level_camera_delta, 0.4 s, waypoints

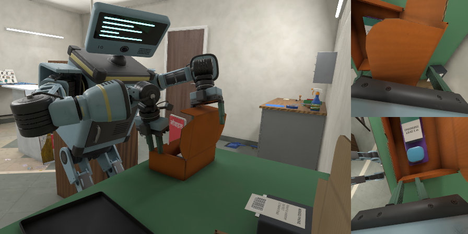R -59 270 755, 15 96 22, 83 0 -56, 30. L 126 175 784, 11 93 -35, 78 -30 -55, 96. Base. Camera 358, 1 20 98, 100 -4 0

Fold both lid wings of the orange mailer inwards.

R476457437500500500501 L514489590515499506500 B500500500
